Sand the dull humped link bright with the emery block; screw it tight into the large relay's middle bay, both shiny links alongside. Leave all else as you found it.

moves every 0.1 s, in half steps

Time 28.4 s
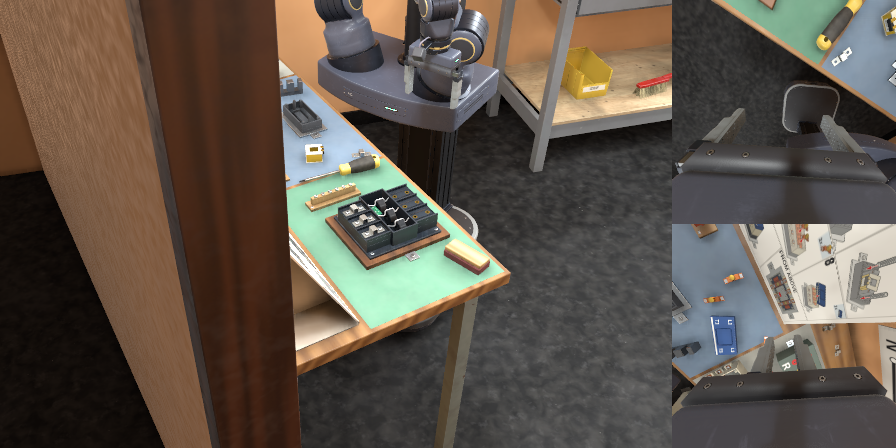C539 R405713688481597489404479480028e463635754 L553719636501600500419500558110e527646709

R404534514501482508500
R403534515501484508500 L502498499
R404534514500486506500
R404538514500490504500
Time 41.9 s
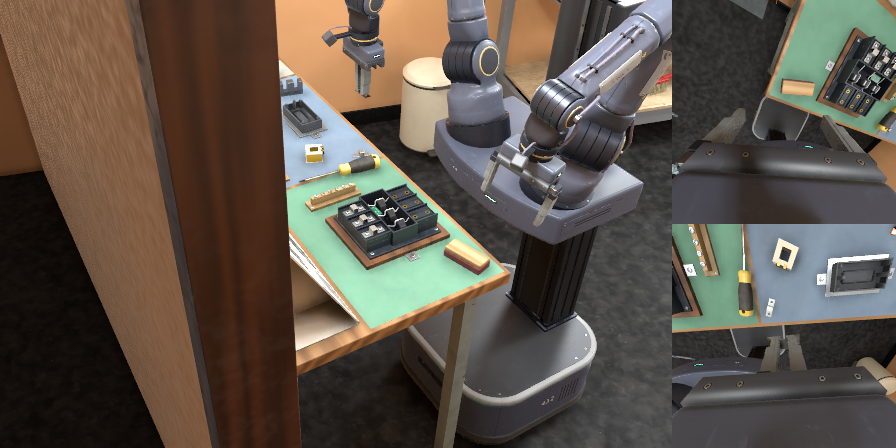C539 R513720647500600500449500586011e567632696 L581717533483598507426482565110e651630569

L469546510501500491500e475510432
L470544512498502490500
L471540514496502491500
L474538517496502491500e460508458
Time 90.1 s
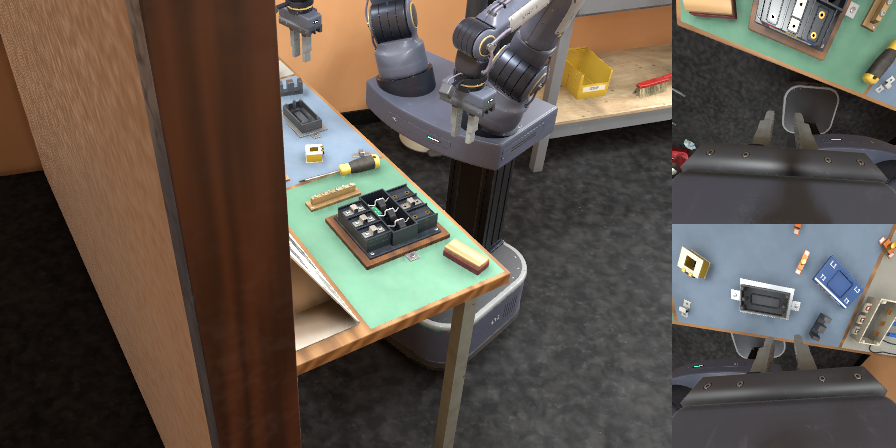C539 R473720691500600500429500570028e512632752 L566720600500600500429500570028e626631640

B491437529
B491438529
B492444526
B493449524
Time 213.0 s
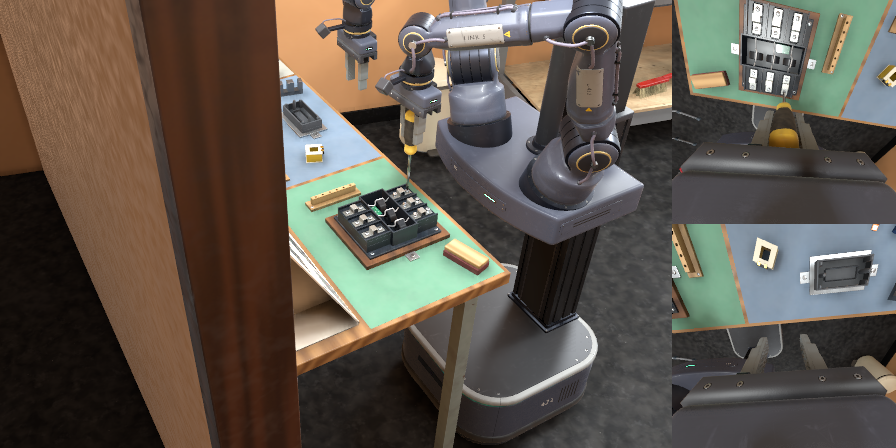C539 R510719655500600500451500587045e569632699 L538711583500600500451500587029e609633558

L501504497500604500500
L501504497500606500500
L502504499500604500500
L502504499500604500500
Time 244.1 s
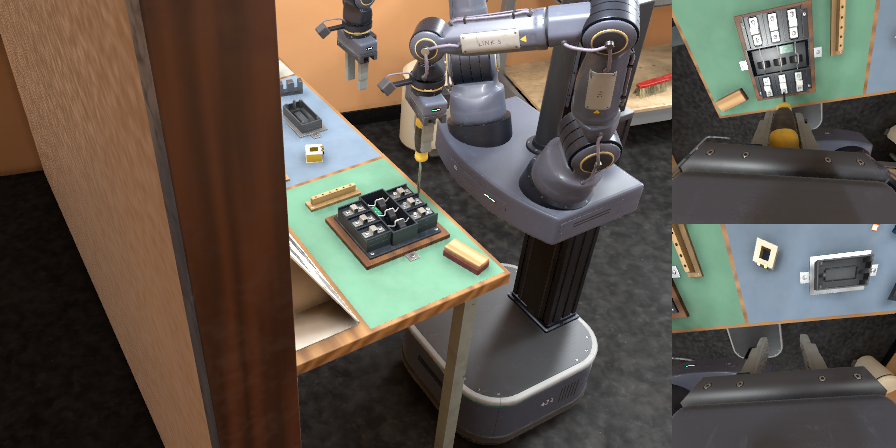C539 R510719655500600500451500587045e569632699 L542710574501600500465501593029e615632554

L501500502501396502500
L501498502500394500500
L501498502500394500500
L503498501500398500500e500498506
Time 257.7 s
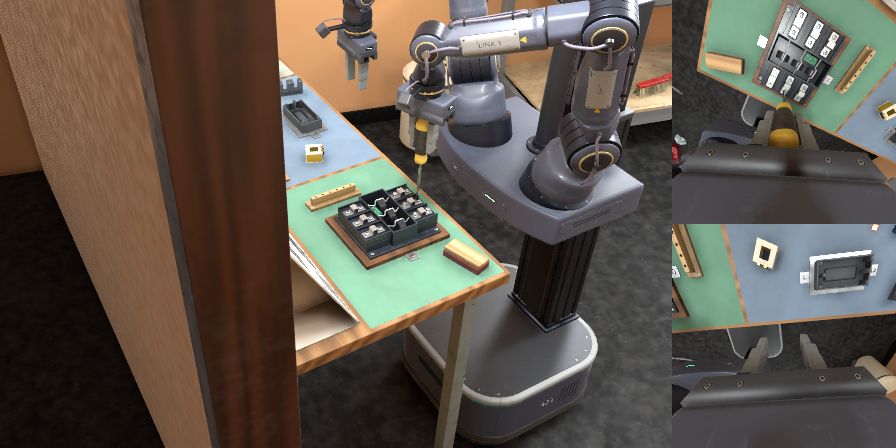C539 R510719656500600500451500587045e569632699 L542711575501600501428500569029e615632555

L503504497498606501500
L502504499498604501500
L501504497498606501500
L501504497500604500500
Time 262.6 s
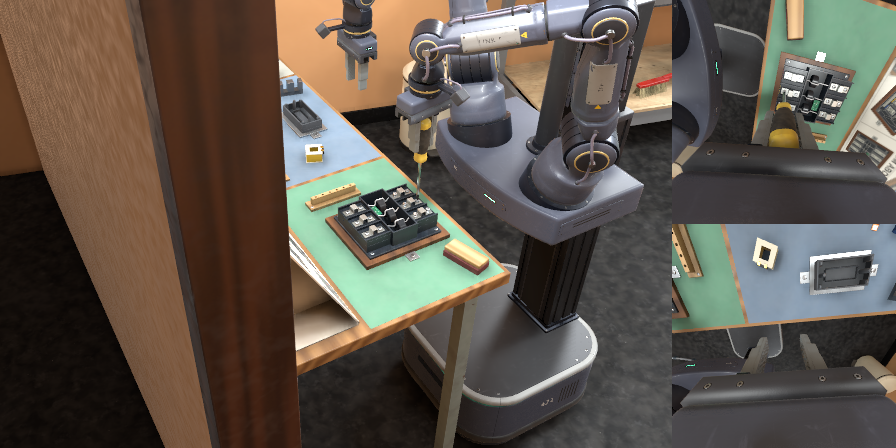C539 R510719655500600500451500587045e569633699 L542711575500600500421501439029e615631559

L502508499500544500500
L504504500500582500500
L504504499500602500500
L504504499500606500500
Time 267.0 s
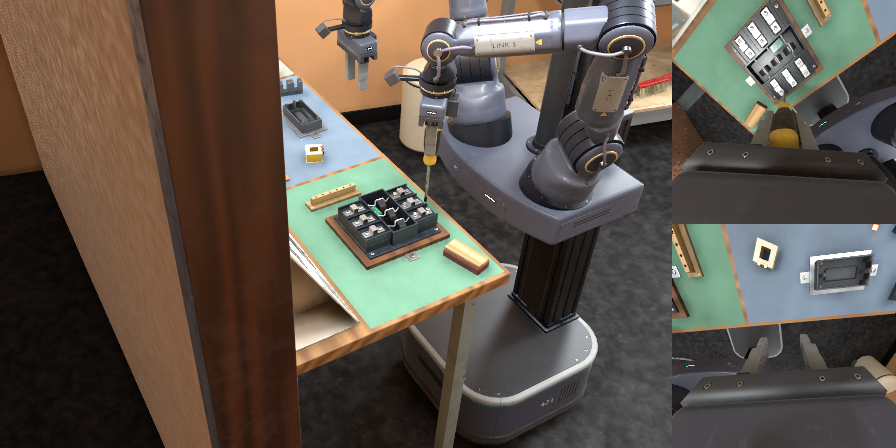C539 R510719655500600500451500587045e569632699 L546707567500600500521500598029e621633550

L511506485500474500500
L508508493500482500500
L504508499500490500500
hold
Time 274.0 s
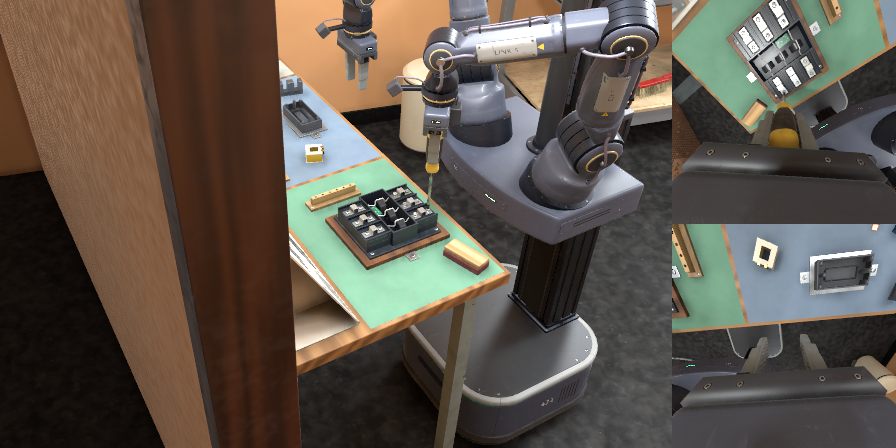C539 R510719655500600500451500587045e569632699 L547711566500600500527500596029e622633550

L501504497501606502500
L500504500501606502500
L500504500498606501500
L500504500500606500500
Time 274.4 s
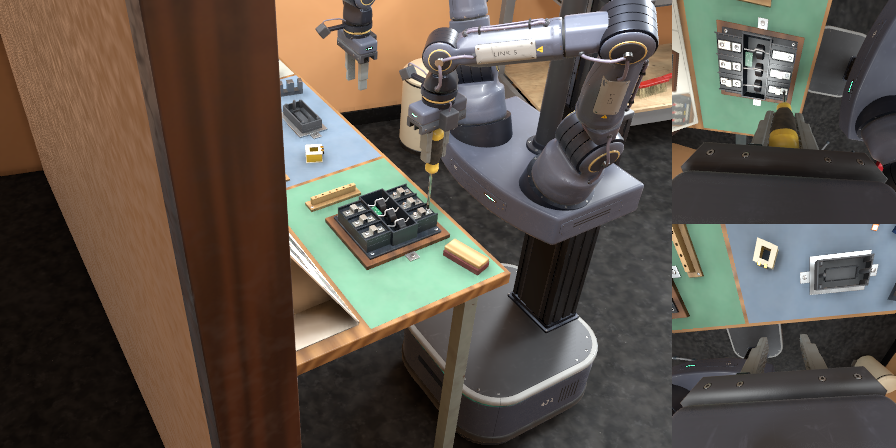C539 R510719655500600500451500587045e569632699 L547711565500600500588500548029e621634548

L500504500501606502500
L502504499501606502500e499510481
L501504502501606502500
L501504502501604502500
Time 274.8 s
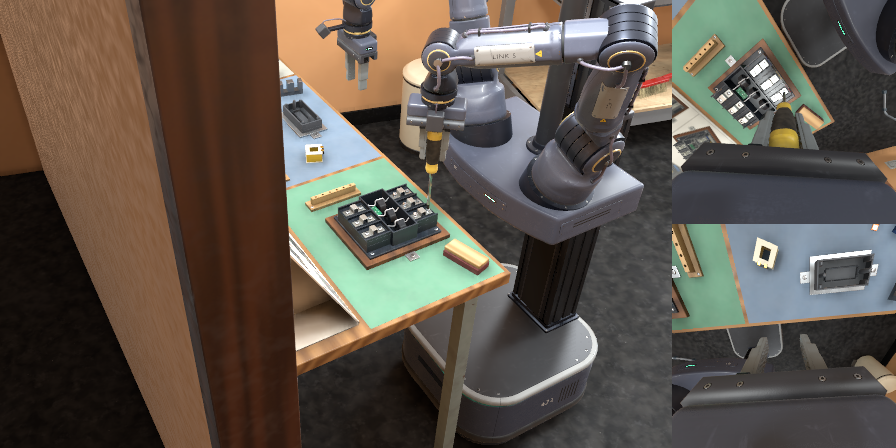C539 R510719655500600500451500587045e569632699 L547711565500600500596500471029e620636544

L501504502500608500500
L503504501500600500500
L503498501503562501500
L503490501503514501500
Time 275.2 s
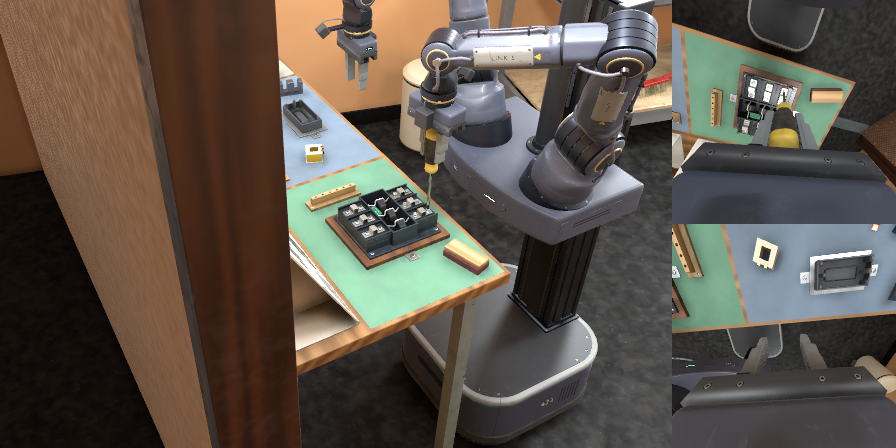C539 R510719655500600500451500587045e569632699 L547710565500600500565500424029e620637542

L503490501500460500500
L502494499500418500500
L502498499500400500500
L504498499500396500500
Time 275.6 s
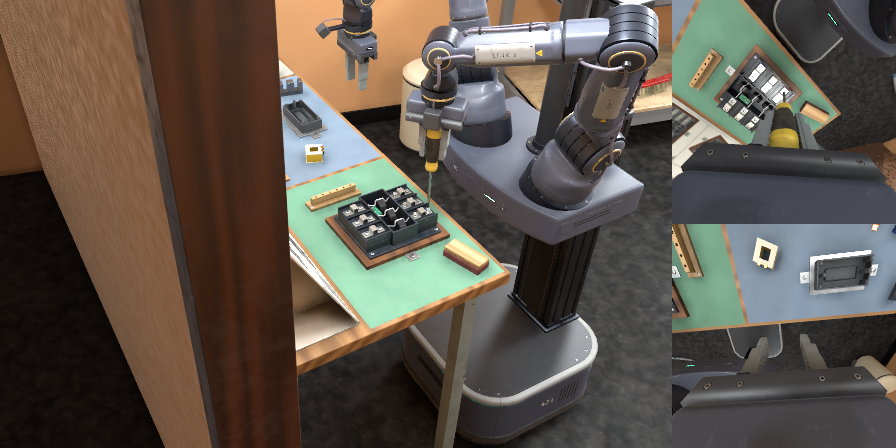C539 R510719655500600500451500587045e569632699 L547710565500600501597500476029e621636544

L504498500500394500500
L503498501500396500500
L503498501500394500500
L502498499500396500500
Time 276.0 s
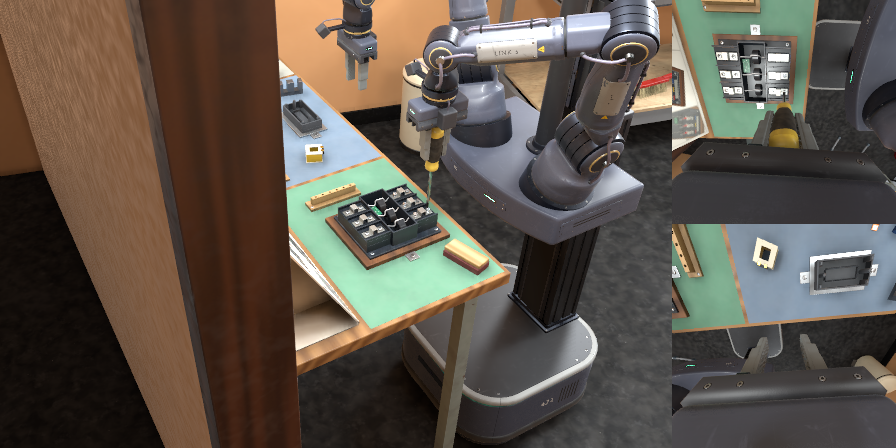C539 R510719655500600500451500587045e569632699 L547709565500600500585500553029e622634547

L504500500500396500500
L504498500500396500500
L503498501500394500500
L503498501500396500500
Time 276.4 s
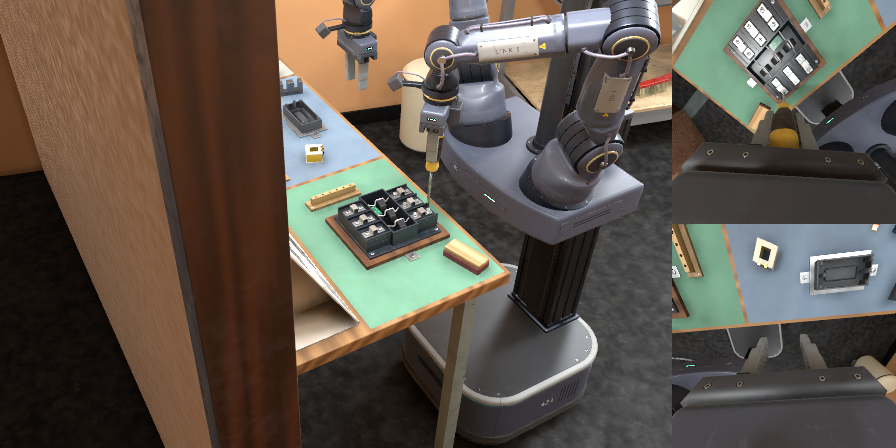C539 R510719655500600500451500587045e569632699 L547710565500600500521500598029e622633550

L503498501500396500500
L503500501500398500500
L501500502500394500500
L501498502500398500500
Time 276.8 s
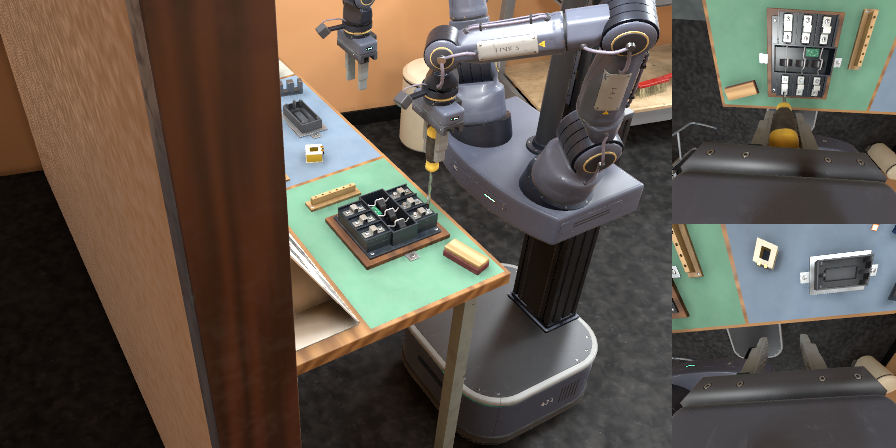C539 R510719655500600500451500587045e569632699 L547710566500600500446500584029e622632552

L503498501500396500500
L503498501500396500500
L501498504500396500500
L501498502500398500500
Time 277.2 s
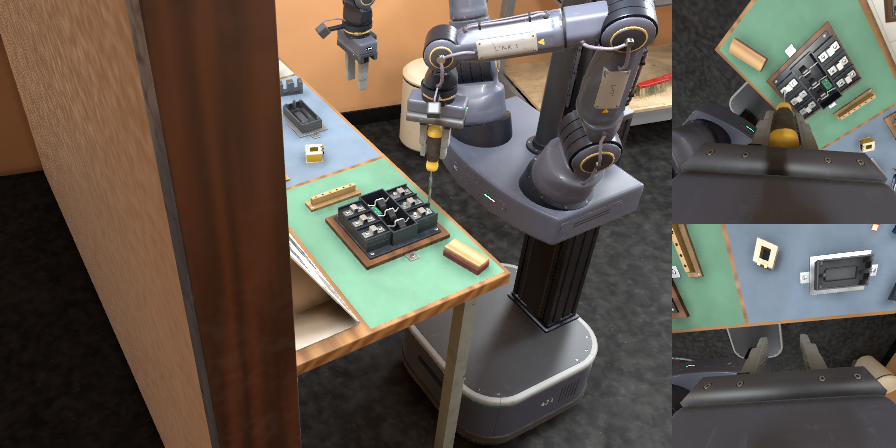C539 R510719655500600500451500587045e569632699 L547709566501600500402501520029e622632554

L500498500500396500500
L500498500501394502500
L501500502499396503500
L503500501498402501500
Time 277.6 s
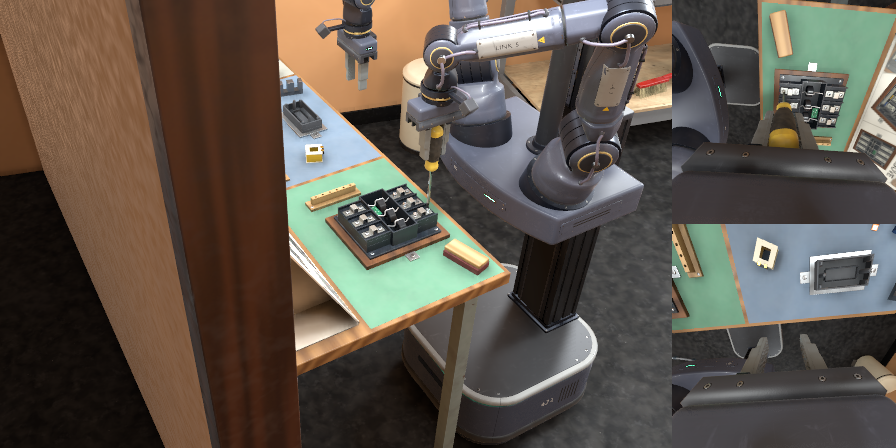C539 R510719655500600500451500587045e569632699 L547710566500600500417500445029e622631556

L503498501500440500500
L502498499500478500500
hold
hold
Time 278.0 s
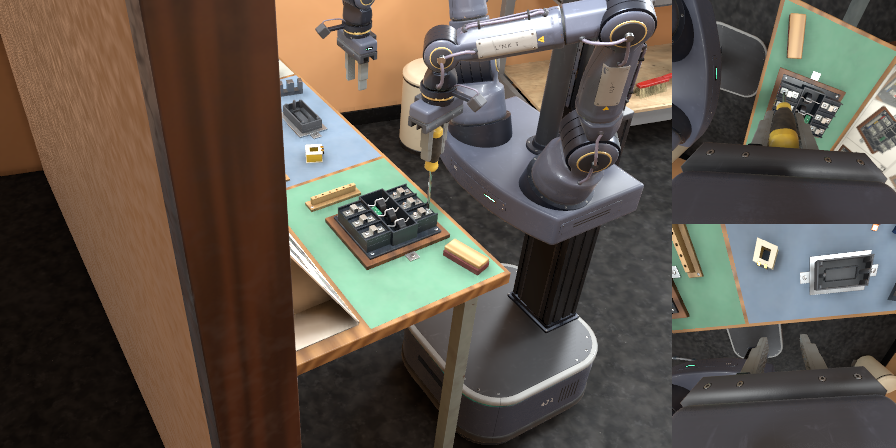C539 R510719655500600500451500587045e569632699 L547710566500600500428500430029e622631557

L503506501
L503512501500508500500
L503508501500544500500
L504504500500584500500e499504486
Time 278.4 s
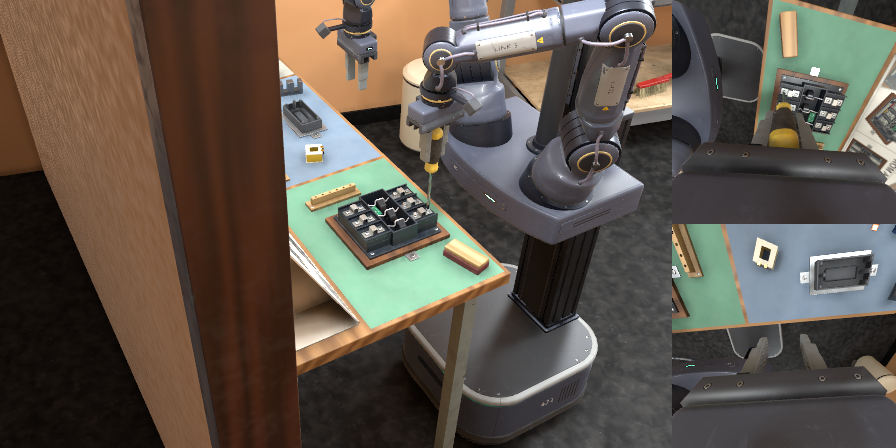C539 R510719655500600500451500587045e569632699 L547711566500600499414500449029e621631556

L504504500500602500500
L504504499502604499500
L504504499500606500500
L504504499500608500500
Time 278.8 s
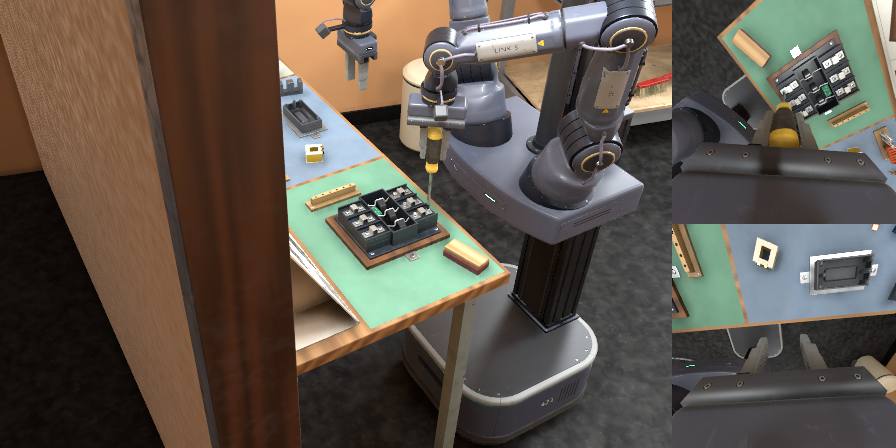C539 R510719655500600500451500587045e569632699 L547711566500600500403500525029e621632553

L504504499500606500500
L504504499500604500500
L504504499500606500500
L504504499498606501500
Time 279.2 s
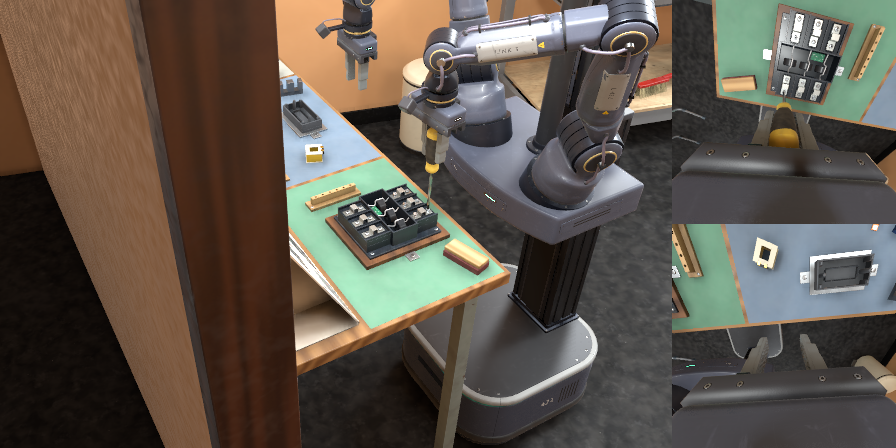C539 R510719655500600500451500587045e569632699 L547711566500600500450500586029e622632552

L504504499498608501500
L501504497500606500500
L501504497500604500500
L501504497500608500500
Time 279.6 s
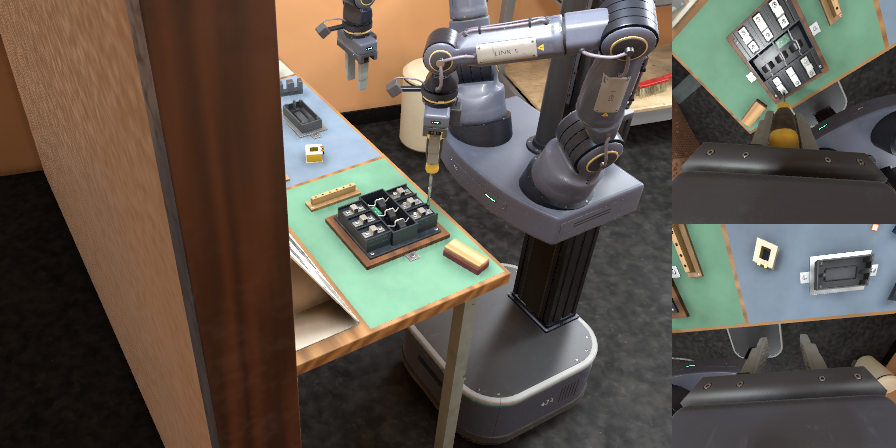C539 R510719655500600500451500587045e569632699 L547711565500600500526500597029e621633550

L502504499499608503500
L502504499499606503500
L500504500500604500500
L500504500500606500500
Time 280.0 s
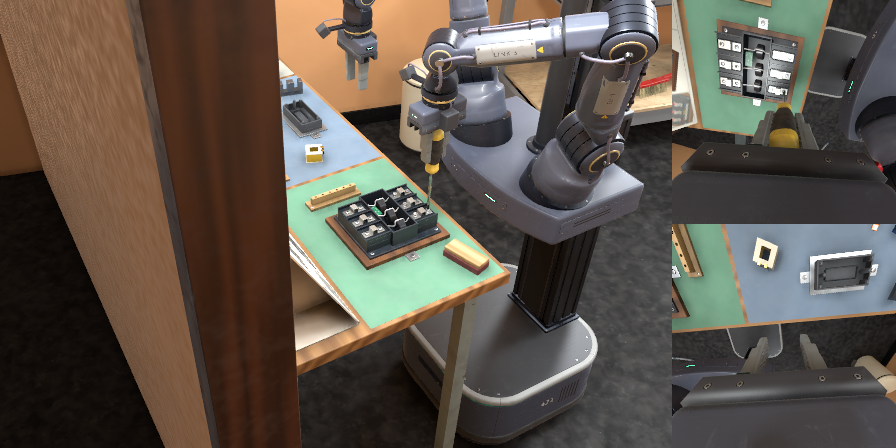C539 R510719655500600500451500587045e569632699 L547711565500600500588500548029e621634548

L500504500501608502500
L502504499501606502500e496510480
L501504502501606502500
L501504502501604502500
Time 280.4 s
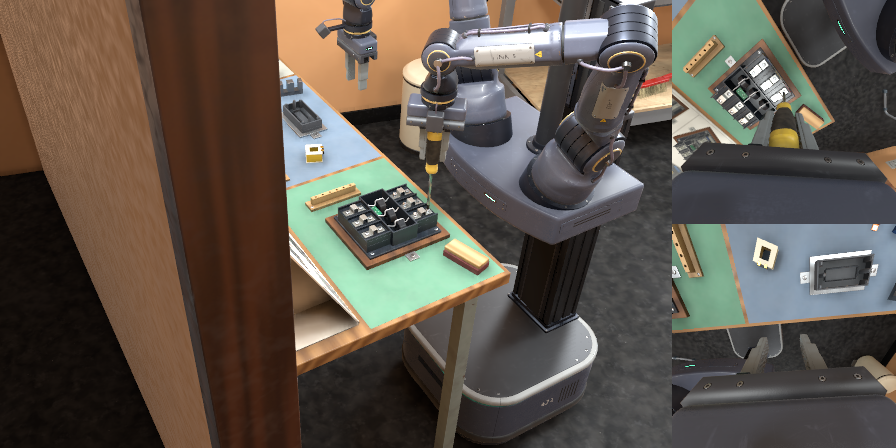C539 R510719655500600500451500587045e569632699 L547711565500600500595500470029e620636544

L501504502500606500500
L501504502500598500500
L503498501501560502500
L504490500501514502500
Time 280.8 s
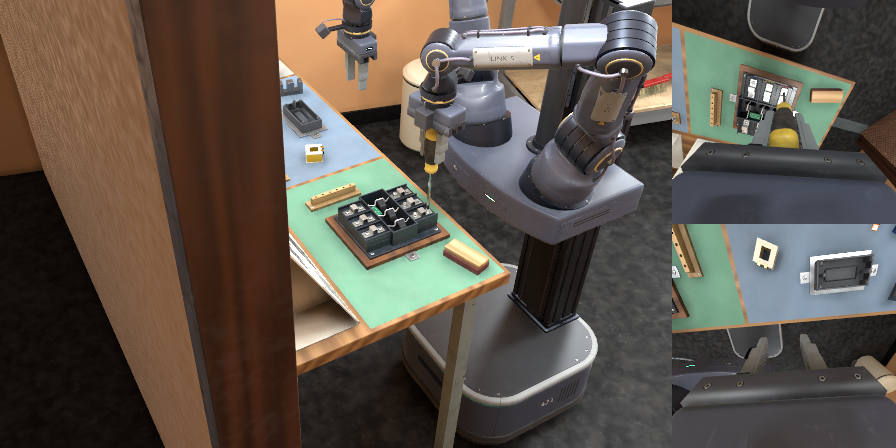C539 R510719655500600500451500587045e569632699 L547711565500600500565500424029e620637541

L503490501500460500500
L503494501500418500500
L502498499500400500500
L504498499500396500500
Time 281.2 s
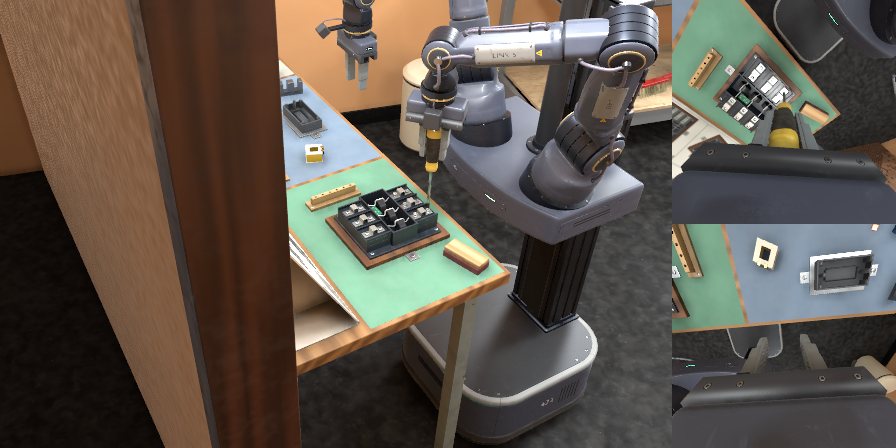C539 R510719655500600500451500587045e569632699 L547710565500600500597500475029e621636544

L504498499500396500500
L503498501500394500500
L503498501500394500500
L503498501500398500500
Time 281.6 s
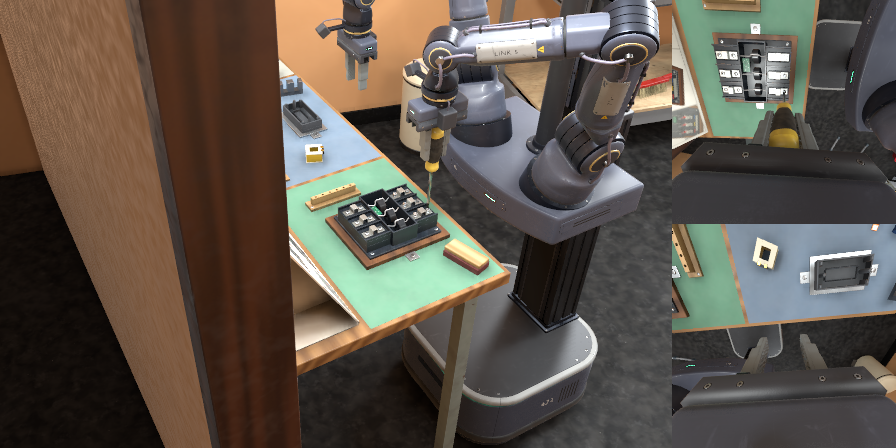C539 R510719655500600500451500587045e569632699 L547710565500600500585500553029e621634547

L504498500500398500500
L504498500500396500500
L503500501500396500500
L503500501500396500500
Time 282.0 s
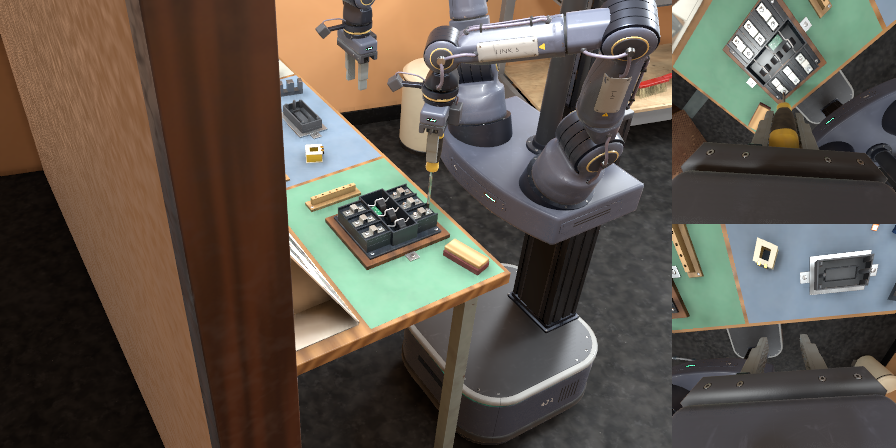C539 R510719655500600500451500587045e569632699 L547710565500600500522500598029e622633550

L503498501500396500500
L503498503500396500500
L501498504500396500500
L501498502500396500500
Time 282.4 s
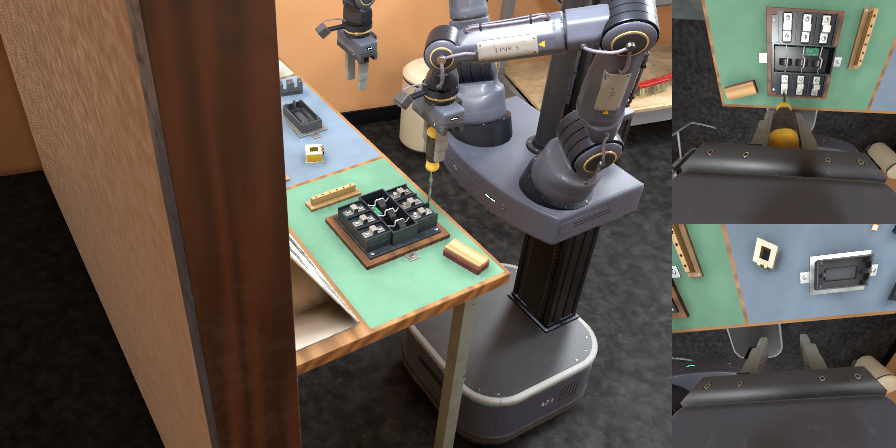C539 R510719655500600500451500587045e569632699 L547710566500600500445500584029e622632552

L502498499500396500500
L503498501500396500500
L501498502500396500500
L501500502498396501500
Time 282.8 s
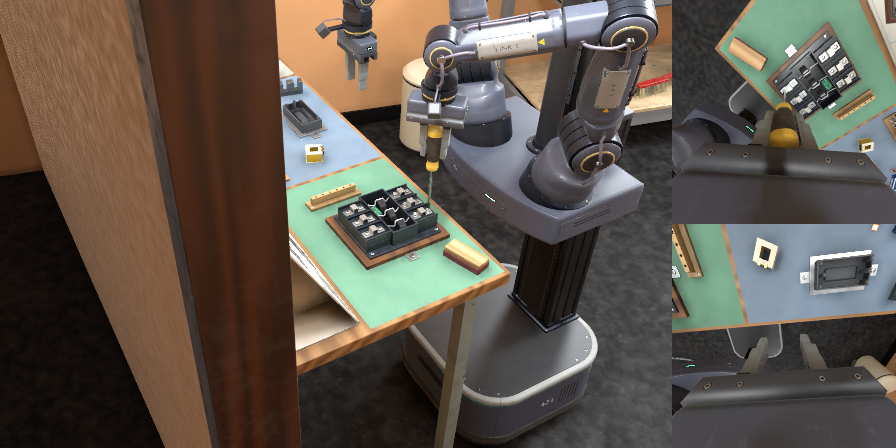C539 R510719655500600500451500587045e569632699 L547710566501600500402501519029e622631554

L501500502498398501500
L501498502500398500500
L502498499501398502500
L502498499501402502500e500500500
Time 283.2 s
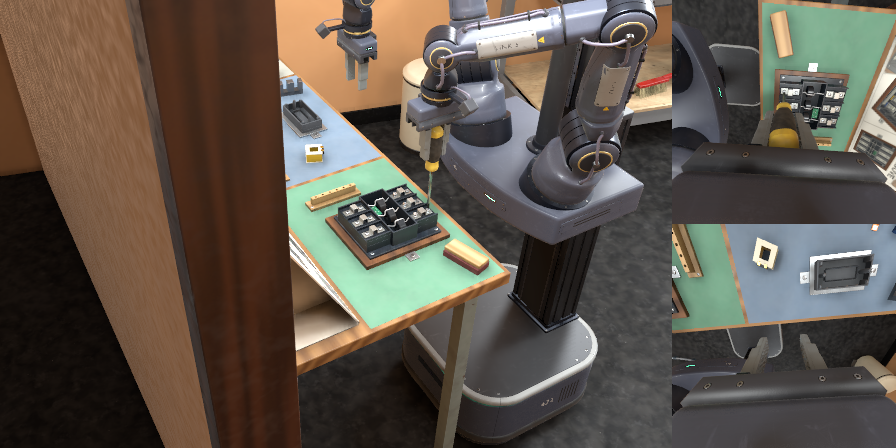C539 R510719655500600500451500587045e569632699 L547710566500600500417500445029e622631556

L503498501500440500500
hold
hold
L502498499500500500500
hold
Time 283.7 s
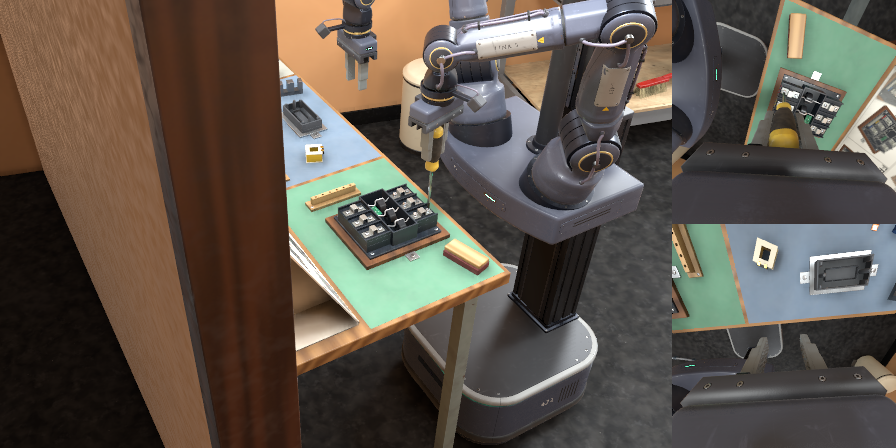C539 R510719655500600500451500587045e569632699 L547710566500600500428500431029e622631555

L502506499
L503512501500506500500
L503508501500544500500
L504504500500584500500
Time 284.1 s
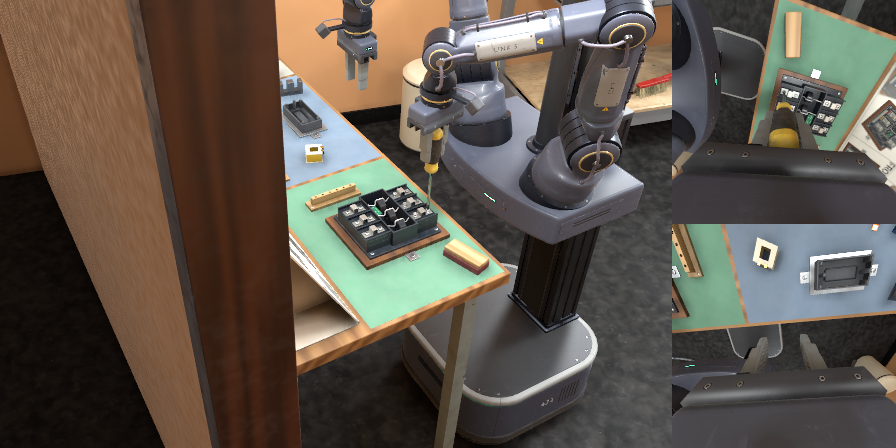C539 R510719655500600500451500587045e569632699 L547711566500600500419500441029e621631555

L504504500500602500500
L504504500500606500500
L504504499500604500500
L504506499500604500500
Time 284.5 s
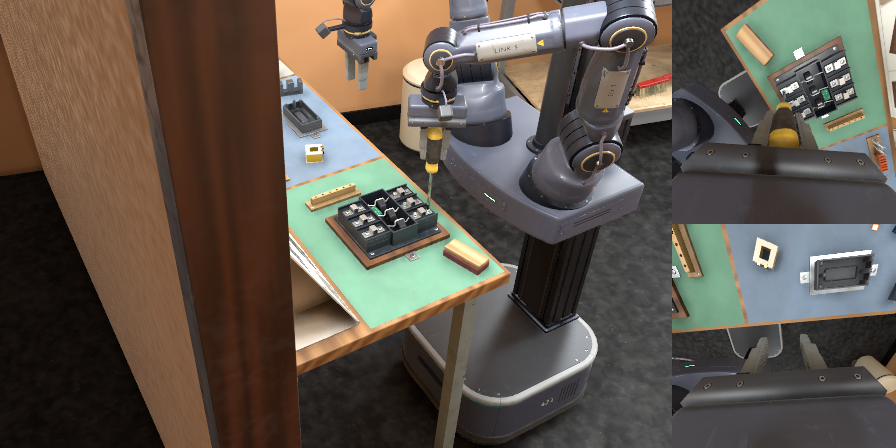C539 R510719655500600500451500587045e569632699 L547711566500600500401500515029e621631553

L504504499500604500500
L504504499500608500500
L504504499500608500500
L504506499500604500500
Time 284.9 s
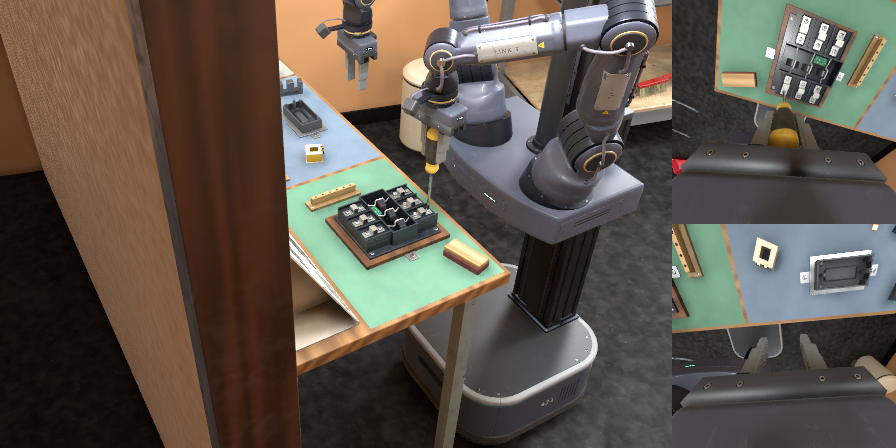C539 R510719655500600500451500587045e569632699 L547711566500600500441500581029e622632551

L501504497500608500500
L501504497500606500500
L502504499498604501500
L502506499499604503500
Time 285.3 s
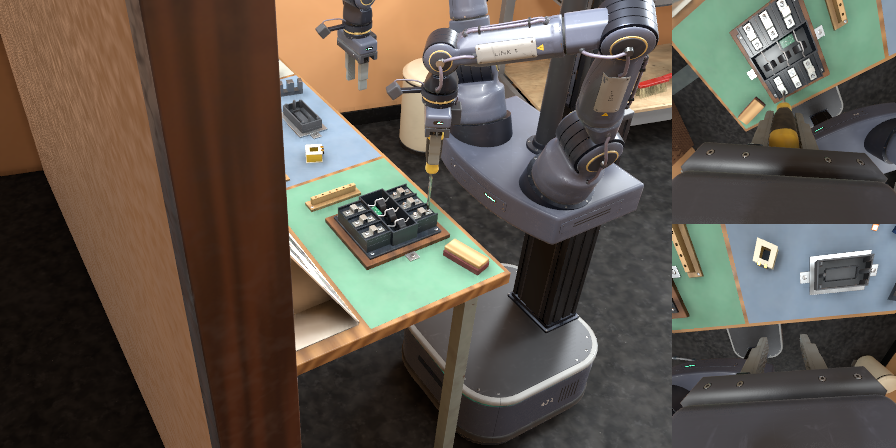C539 R510719655500600500451500587045e569632699 L547711566500600500518500598029e621633549

L501504497501604502500
L501504497500608500500
L500504500498606501500
L500506500499606503500
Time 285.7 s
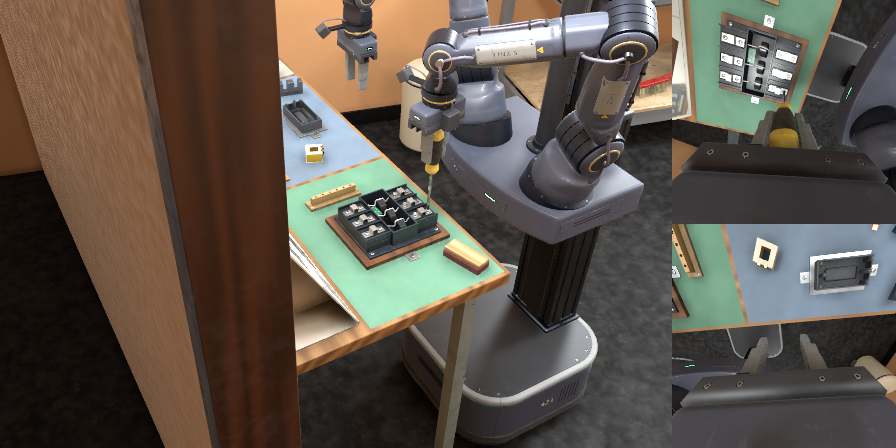C539 R510719655500600500451500587045e569632699 L547711565500600500583500556029e621634547

L500504500501606502500e497510482
L500504500501608502500
L500504500501606502500
L501506502501606502500
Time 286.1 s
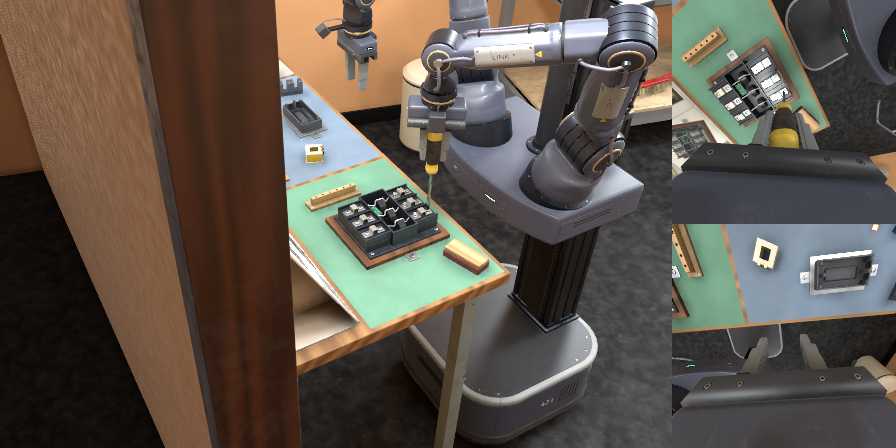C539 R510719655500600500451500587045e569632699 L547711565500600500598500481029e620636544

L501506502500606500500
L503504501500598500500
L503498501501562502500
L503490501501518502500
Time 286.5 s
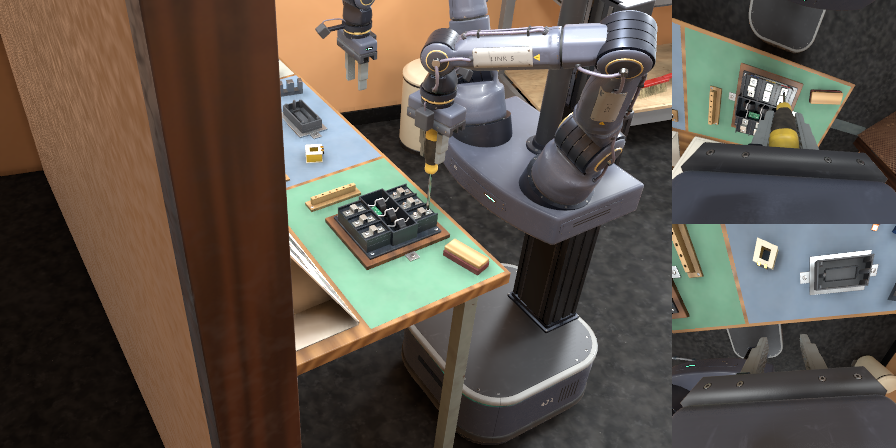C539 R510719655500600500451500587045e569632699 L547711565500600500566500425029e620637541

L503490501500460500500
L503494501500416500500
L502498499500400500500
L504498499500398500500
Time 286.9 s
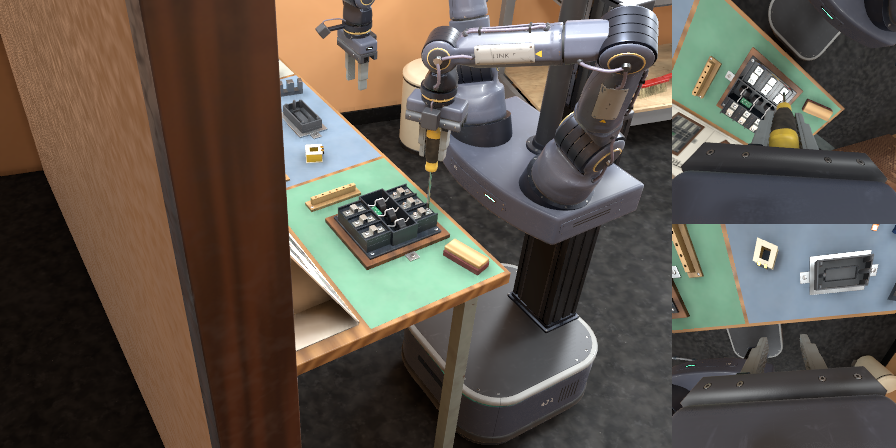C539 R510719655500600500451500587045e569632699 L547710566500600500594500466029e621636544

L504498499500396500500
L502498499500398500500
L503498501500396500500
L503498501500394500500
